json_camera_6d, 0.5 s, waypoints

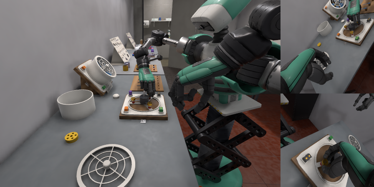R 50 0 756, 2 91 42, 26 41 -88, 22, tips 14 28 124, 24 64 125, 6 65 125, -10 42 56, -22 42 51. L 127 32 364, 2 90 44, 87 20 -44, 24, tips 15 -27 124, 24 -67 125, 6 -66 125, -10 -41 66, -21 -39 60. Camera 1237, -1 -90 -43
{"right": {"position": [0.050, 0.000, 0.756], "rotation": [0.966, -0.126, 0.226, 0.258, 0.405, -0.877], "gripper": 0.022, "thumb": [0.014, 0.028, 0.124], "index": [0.024, 0.064, 0.125], "middle": [0.006, 0.065, 0.125], "ring": [-0.010, 0.042, 0.056], "little": [-0.022, 0.042, 0.051]}, "left": {"position": [0.127, 0.032, 0.364], "rotation": [0.488, -0.393, 0.780, 0.873, 0.202, -0.444], "gripper": 0.024, "thumb": [0.015, -0.027, 0.124], "index": [0.024, -0.067, 0.125], "middle": [0.006, -0.066, 0.125], "ring": [-0.010, -0.041, 0.066], "little": [-0.021, -0.039, 0.060]}}

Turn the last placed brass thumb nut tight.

{"right": {"position": [0.049, 0.000, 0.756], "rotation": [0.694, -0.323, 0.643, 0.719, 0.291, -0.631], "gripper": 0.023, "thumb": [0.015, 0.028, 0.124], "index": [0.024, 0.066, 0.125], "middle": [0.006, 0.066, 0.125], "ring": [-0.010, 0.040, 0.064], "little": [-0.021, 0.040, 0.057]}, "left": {"position": [0.127, 0.032, 0.364], "rotation": [0.488, -0.393, 0.780, 0.873, 0.202, -0.444], "gripper": 0.024, "thumb": [0.015, -0.027, 0.124], "index": [0.024, -0.067, 0.125], "middle": [0.006, -0.067, 0.125], "ring": [-0.010, -0.041, 0.066], "little": [-0.021, -0.039, 0.060]}}
